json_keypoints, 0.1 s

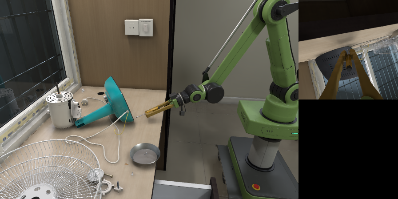R 335 -773 42, 31 -88 -36, 95 30 8, 10. Camera 1252 -644 606, -88 -12 -46, -13 99 0
{"arm": {"points": [297.8, -667.1, 85.6, 320.5, -777.2, 41.2, 348.6, -768.5, 43.7]}}

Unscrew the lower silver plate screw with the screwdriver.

{"arm": {"points": [300.5, -666.9, 87.0, 328.5, -773.8, 39.1, 346.2, -771.3, 47.9]}}
